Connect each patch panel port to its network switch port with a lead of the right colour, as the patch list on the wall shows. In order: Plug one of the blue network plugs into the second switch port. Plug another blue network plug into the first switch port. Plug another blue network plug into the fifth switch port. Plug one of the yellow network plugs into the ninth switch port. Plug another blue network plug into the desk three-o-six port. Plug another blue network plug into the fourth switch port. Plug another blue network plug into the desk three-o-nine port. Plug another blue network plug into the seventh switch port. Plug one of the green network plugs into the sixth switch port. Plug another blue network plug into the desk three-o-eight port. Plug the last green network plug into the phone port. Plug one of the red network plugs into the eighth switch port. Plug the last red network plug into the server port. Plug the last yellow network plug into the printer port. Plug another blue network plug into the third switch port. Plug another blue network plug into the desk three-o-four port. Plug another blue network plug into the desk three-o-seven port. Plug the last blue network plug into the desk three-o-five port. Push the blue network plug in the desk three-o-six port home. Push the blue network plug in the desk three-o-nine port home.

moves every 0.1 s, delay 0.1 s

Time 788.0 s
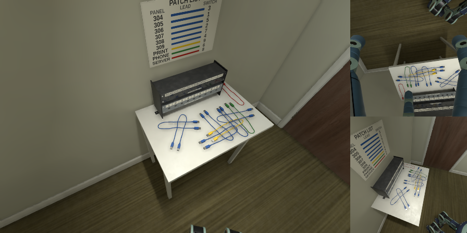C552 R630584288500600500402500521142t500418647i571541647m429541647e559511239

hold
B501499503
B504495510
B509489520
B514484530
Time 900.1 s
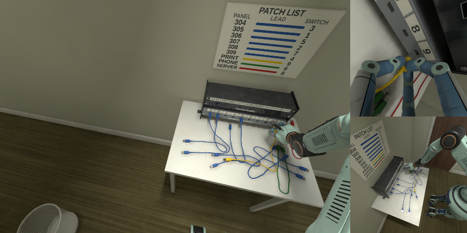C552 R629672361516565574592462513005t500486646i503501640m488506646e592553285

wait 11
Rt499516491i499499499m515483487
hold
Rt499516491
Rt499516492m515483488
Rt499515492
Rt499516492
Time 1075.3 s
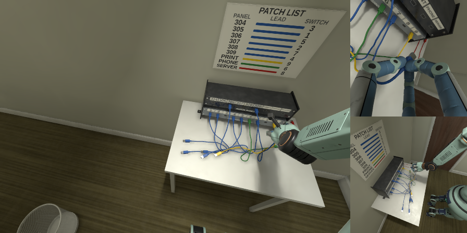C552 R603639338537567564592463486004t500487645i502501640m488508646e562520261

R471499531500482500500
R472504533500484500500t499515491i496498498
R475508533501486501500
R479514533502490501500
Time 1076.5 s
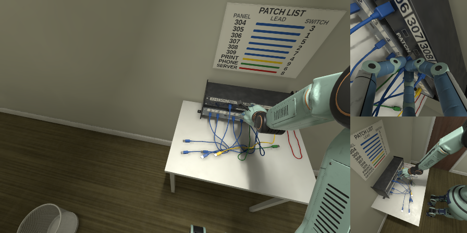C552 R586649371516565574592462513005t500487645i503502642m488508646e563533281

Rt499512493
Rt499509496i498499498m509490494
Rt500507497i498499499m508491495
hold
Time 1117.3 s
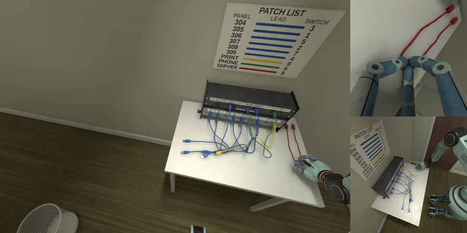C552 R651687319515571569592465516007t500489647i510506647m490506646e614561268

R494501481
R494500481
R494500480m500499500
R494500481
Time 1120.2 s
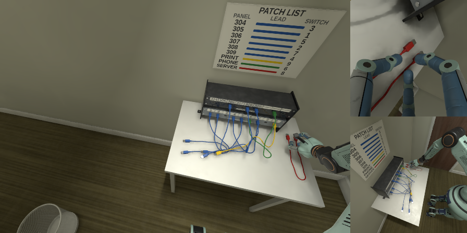C552 R652678345517570569593465513026t500479647i518510647m482510647e605559277

R502508516
R502511522
R503513522500501500500
R503513518
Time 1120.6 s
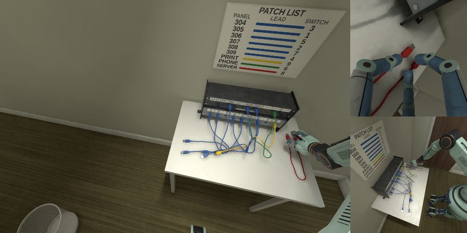C552 R653682352517571569593465513026t500479647i518510647m482510647e605565281

R503511511
R502510508
R501509506
R500506503
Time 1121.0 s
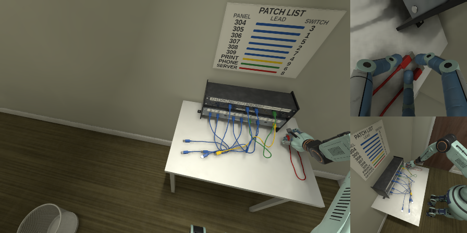C552 R654687357517571569593465513026t500479647i518510647m482510647e606570283

R500502501
hold
Rt500498501
Rt500503501i495497500m504497500
R500503500
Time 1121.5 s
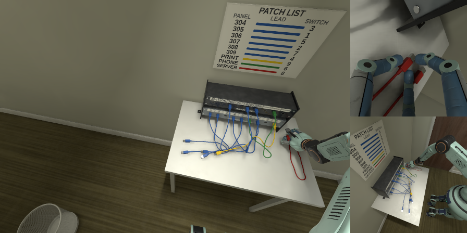C552 R654688357517570569593465512023t500481646i517510647m483510647e606571284

R501504500t500504501m504497500
R501503500
Rt500501499i496498498m504497498
Rt500504497i492495495m508494495
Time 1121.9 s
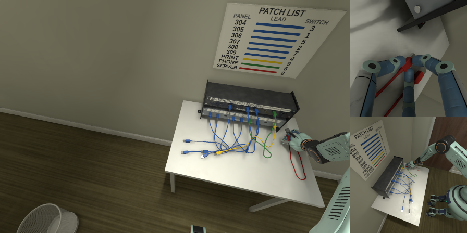C552 R654688357517570569593465512014t500486646i513507647m486509647e606571284

Rt500506496i490494494m511492493
R500501499t500508496i490494494m512491493
R500494498t500512494i488493492m517487489
R498486496t500513494m517486488
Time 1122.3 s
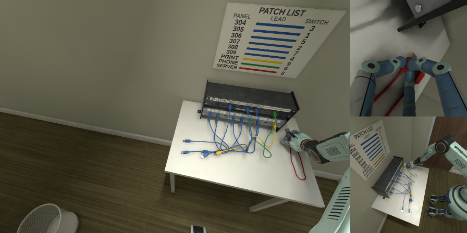C552 R654688357517570569593465512005t500487645i503502641m489509646e606570283

R495477494t500509496i498499498m511489492
R490472493499499500500i499500500
R486469492499498500500m511489492
R481470492500498500500t500510495i498499500m512488492
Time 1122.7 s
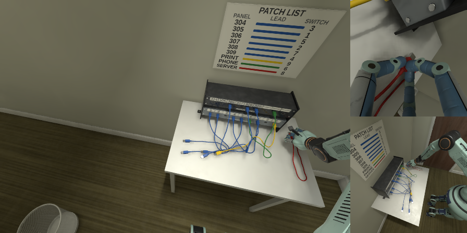C552 R650676354517571569593465514005t500487645i503502640m489509646e602559280

R476472492t500512494i496498498m514486490
R472475493500499500500t500513493i494497496m515485488
R470480495t500514492i494496495m516484487
R469487498500499500500i494496496
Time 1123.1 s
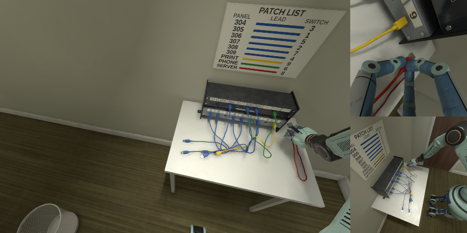C552 R639665351516570569592464515004t500487645i502502640m488508646e594547278

R470495501t500511494i497498499m513485490
R472501504t500509496i501500501m510487492
R472506508m510486492
R472511511502499500500t500510495
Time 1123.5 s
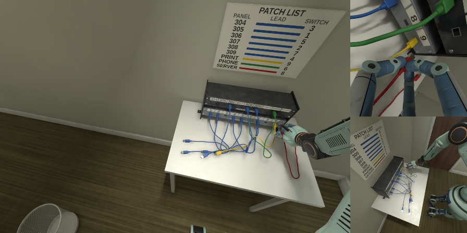C552 R626665353516570569592464515005t500486646i502501641m488508646e588544279

R474516516505499500500
R480518520507500499500t500511495i496498498m514491492
R490512521
R498505519i495497497m515490491
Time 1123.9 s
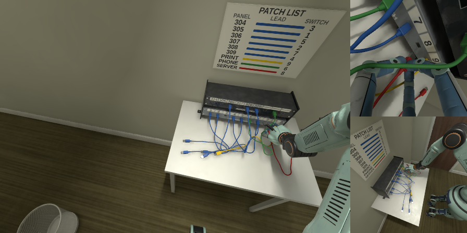C552 R618671360516565574592462513004t500487646i502502641m489509646e586550286

R501500511501500500500m513490492
R500500504
Rt500511495i495497497m514489492
Rt500513494i494496496m516488490
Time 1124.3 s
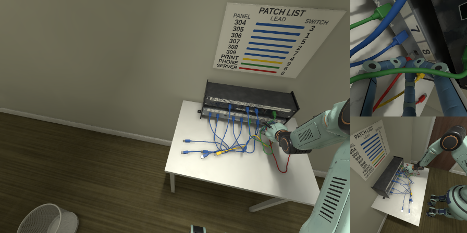C552 R618671363516564575592462513004t500487646i502501641m489509646e585552287

Rt500514493i492495495m517487489
Rm517487488
Ri493496496m516488490
Rt500512494i495497497m514488491
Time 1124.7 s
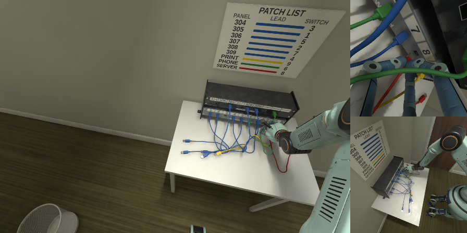C552 R618671363516564575592462513003t500487646i501501641m489509646e585552287

R501500501500501500500t500510495i497498498m513489492
R502499503502504500500m512490492
R502499505504508501500t500509496i498499499m511490493
R501500504503506501500t500508496i499499499
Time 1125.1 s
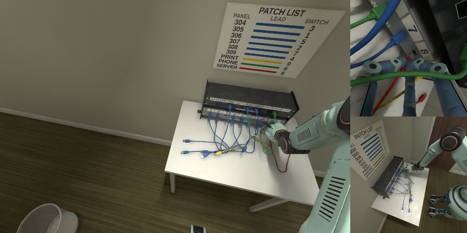C552 R619671364520562576592462506004t500487646i502501641m489510646e585552288

Ri499499500m510491494
Rt500508496
Rt500508497i500500501m509491495
Rt500509496i498499499m511490494
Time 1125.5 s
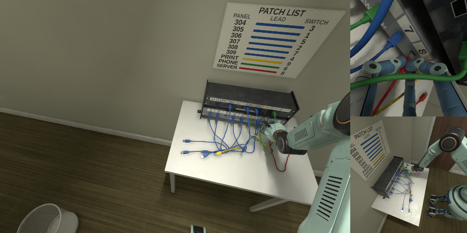C552 R619671365522561576593462504004t500487646i502501642m489510647e585553289

Rt500513493i493496495m516487489
Rt500514493i492495494m517487489
hold
hold
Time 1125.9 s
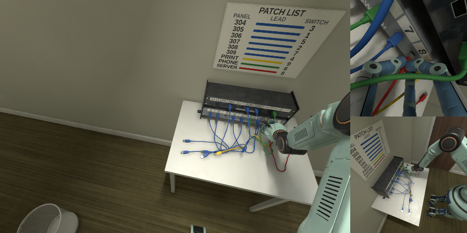C552 R619671365521561576593462504003t500488646i501501642m489510647e585553289

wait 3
R500499501i494496496
hold
R501499503
R501500505
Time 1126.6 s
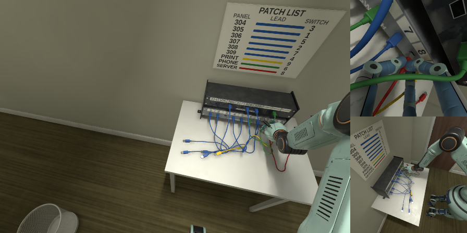C552 R619671365522561576593462504003t500488646i501501642m490510647e585553289

R501500505t500513494m515488490
hold
hold
Rt500512494i495497497
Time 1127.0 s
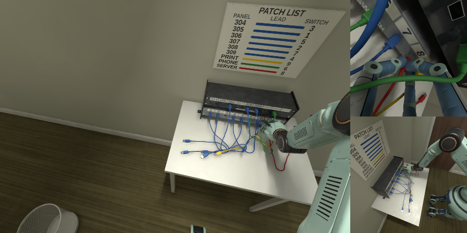C552 R619671366521561577593462504003t500488647i501501642m489510647e585553289

Rt500511494i496497497m514488491
R501500504i496498498m513489492
R501500506t500511495i497498498
R501500507
R502501507
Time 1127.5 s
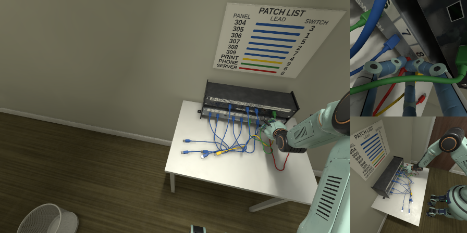C552 R619670367522561576593462504003t500488647i501501641m489510647e585553289

hold
hold
R501500505t500510495i498499499m512490493
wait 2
R501500503t500506497i503501501m508492495
R500500500t500498499i510506504m500497498
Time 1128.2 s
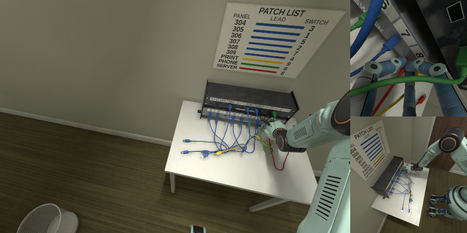C552 R619671367522561577593462504003t500487647i501501642m489510647e585553289

R500500500t500494500i515509505m495500499
R500499499t500493500i516509505m494500500
R499499495t500494500i514508503m494501500
R499500491t500496500i511506502
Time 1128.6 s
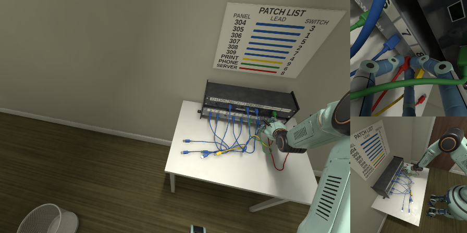C552 R619671366522561577593462504019t500481647i514508646m485509647e585553289

R498503490i508504501m499500500
R497506490
R498505494t500501499i501500499m502499499
Rt500506498i491495497m507496497
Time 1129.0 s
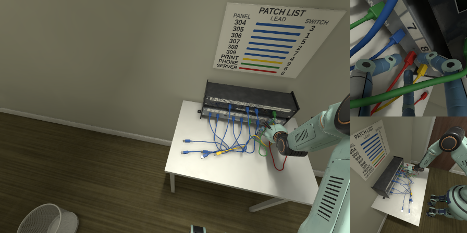C552 R618672362521561576593463504029t500478647i522513647m482510647e585553288

Rt500510496i484491493m512493494
Rt500514494i479488490m517490490
Rt500498501i501500501m499501501
Rt500492504i508505505m490506505
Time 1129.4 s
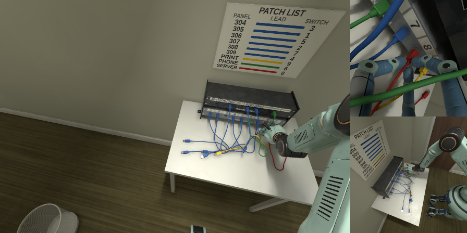C552 R618672362522561576593463504002t500489643i507504641m493504641e585553288

Rt500490505m487507506
Rt500495502m492505503
Rt500499500i502501501m498502501
Rt500511499i497498500m508495500
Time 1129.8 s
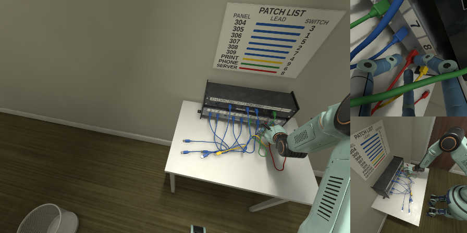C552 R618672362522561576593463504025t500479647i516510647m482510647e585553288

Rm508495500
Rt500509500m508495500
hold
hold
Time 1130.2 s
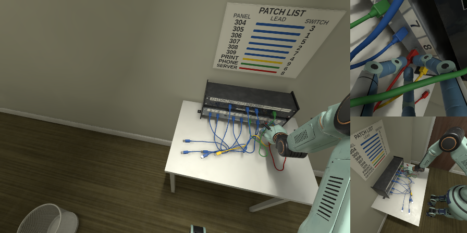C552 R618672362522561576593463504010t500489647i514508646m489506647e585553288

Rt500501500m502499499
Rt500502499m504498498
Rm505497497
Rt500503498m507497496
Rt500503499m508496496
Rm509495496
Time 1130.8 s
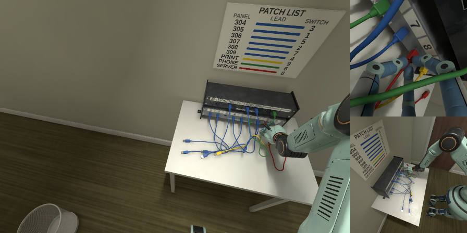C552 R618672362522561576593463504008t500490646i513508646m491506647e585553288

hold
Rm509494495
Rm508494495
R502500503
R503500505
R503500509
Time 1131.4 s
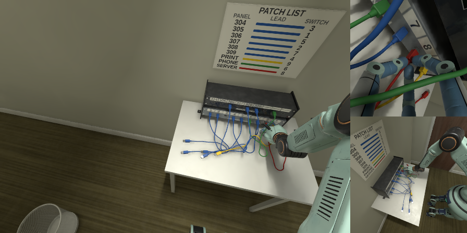C552 R619672362522561576593463504008t500490647i513508646m492505647e585553289

R502499512
R502500512
R502499514t500502499m497501501
R502500514t500504498m496502502
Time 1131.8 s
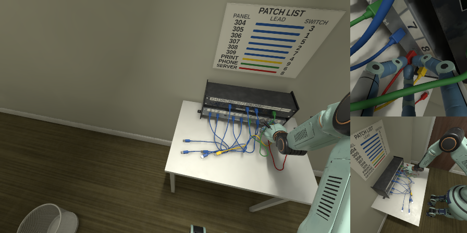C552 R619672365521562575593463504008t500488647i513508646m492504646e585554290

R503500514t500505498m496503503
R503502510t500506497m497502503
Rt500506499m500500502
Rm504498500
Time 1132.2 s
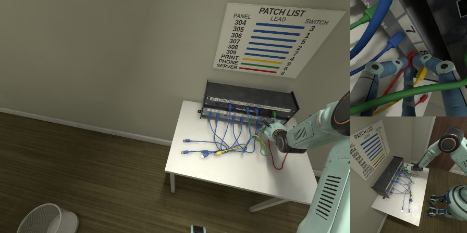C552 R619672366521562576593463505010t500491646i513508646m488507649e585554290

hold
hold
R502499504t500490500i502501500m496501496
R502497499t500485500i506503500m493503495
R503493491t500484500m492504495
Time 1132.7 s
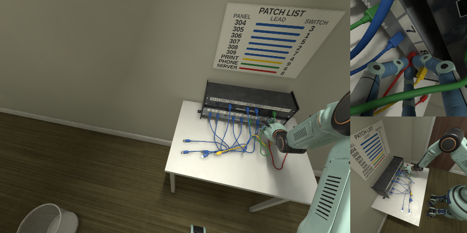C552 R619672365521562576593463504012t500488646i514508646m488507648e585553289

R505488482501501500500i506503500m494503499
R513483474500505500500t500499500m498501501
R522484471498508500500t500506499i495497498m504498500
R528491473496512501500t500516494i482490491m515492493
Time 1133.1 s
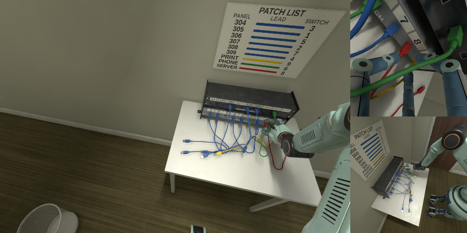C552 R623666357525561575593463500030t500476646i520511646m481510645e586546283

R531500478495516501500t500503499i495498498m503499499
R535509483495518501500t500510496i488493494m512493494
R538517488495517502500t500493504i510505505m492505505
R539523493496516502500
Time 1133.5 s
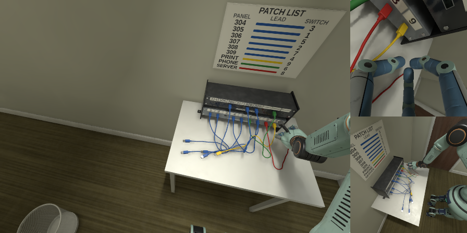C552 R638667348539567563591464481006t500486643i508505641m491505642e589547282

R537526496497514501500i510506505
R529522498497510501500
R520516499498507501500
R510508500499504500500
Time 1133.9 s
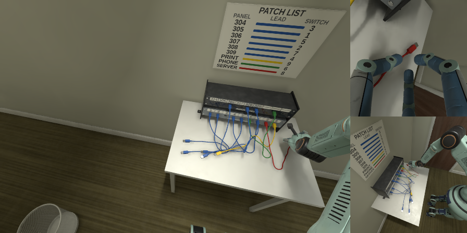C552 R652677345548571552588465467025t500479647i517510646m483510647e594556284

hold
R500501500
hold
hold
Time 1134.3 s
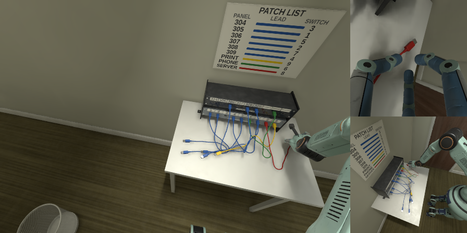C552 R654679345549571551587465465025t500479647i517510646m482510647e595557285

hold
R505503506
R511507513
R515511518
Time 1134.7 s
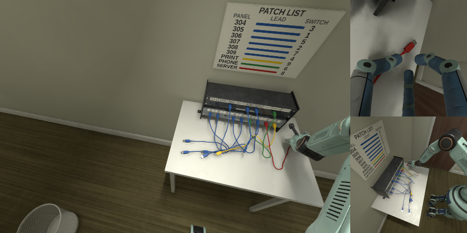C552 R656680348549571551587465465025t500479647i517510646m482510647e596559286

R515513519
R511512515
R508511509
R505510506
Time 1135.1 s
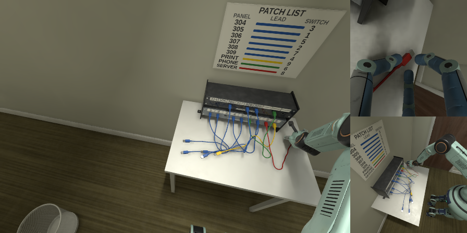C552 R661685354549571551587465465025t500479647i517510646m482510647e598567288

R504510504
hold
R501502500
hold
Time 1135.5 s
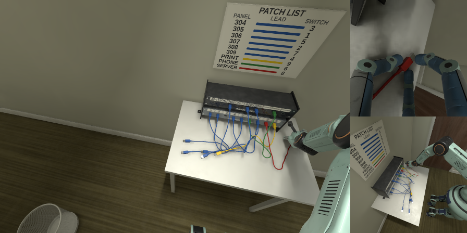C552 R663688356549570551587465465024t500481646i517510646m482510647e599570289

hold
R500503500t500504500i496498500m504497500
R500505500499501500500
Rt500504500i496498500m504497500
Ri496497500
Rt500499500i498499499m502498499
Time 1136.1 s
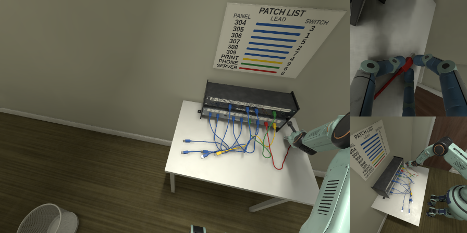C552 R663688356550571550587464465016t500486646i514508646m486509647e599571290

Rt500502499i495497497m506495497
R500502499t500506497i491495494m511492493
R499495498t500512494i486492491m517489489
R497486496500498500500t500514493i485491490m519487487
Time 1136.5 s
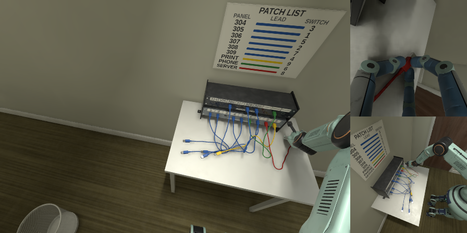C552 R662688356549571550587465465009t500486645i507504643m489509646e599570289

R493476493500493500500t500512494i493496496m514488491
R489470490500487500500t500509496i499499500m511489493
R485467489500484500500t500510495m511487492
R481466489500483500500t500512494i497498499m513486490
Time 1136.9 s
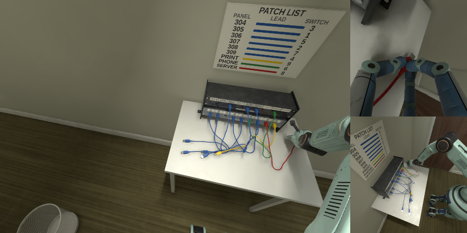C552 R659677352543571557590464476005t500487645i503502640m490509646e598558283

R477466490500484501500t500514492i495497497m515484488
R473466493500485501500t500515492i494497497m516484487
R471466495499486500500m516483487
R470468498500487500500i495497497
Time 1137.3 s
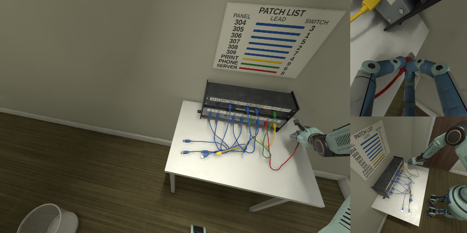C552 R648663349529571565593464497004t500487645i502501640m489509646e593544276

R468471503502488500500
R466476510503490500500
R469484518504492500500
R474491525505494499500t500513493i499499499m512483489
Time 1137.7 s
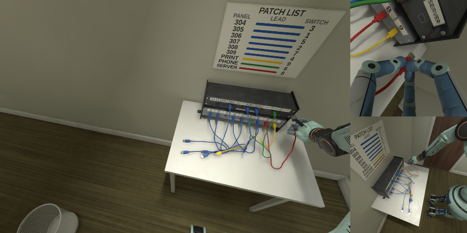C552 R634651352519568570592463511004t500487645i502501640m489508646e586536273

R486496524t500510495i502501502m509485492
R497499520502499500500
R501500511t500511494m510485491
Ri501500500
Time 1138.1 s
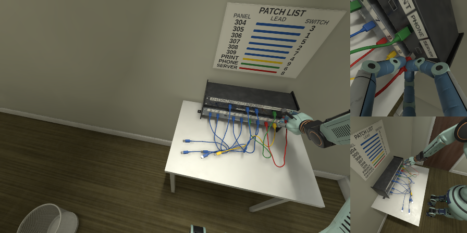C552 R629650361517565574592462513005t500486645i504502642m489508646e584538276

hold
hold
hold
Rt500509495i499500499m507488494
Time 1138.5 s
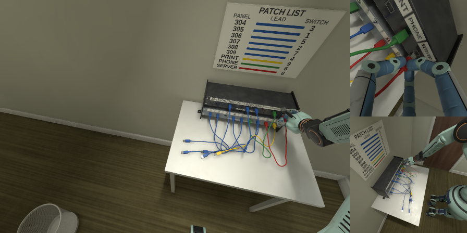C552 R629649361517565574592462513006t500487645i504502642m489508646e584538276

Rt500507496i501501500m505490495
R500500500499500501500
R501499502497504504500
R502497504496507506500m506490496
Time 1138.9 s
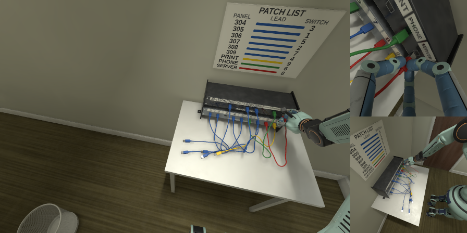C552 R629650361516566573592463513007t500486645i505503641m488508646e584538276

R501498503497506504500
hold
R500500500
hold
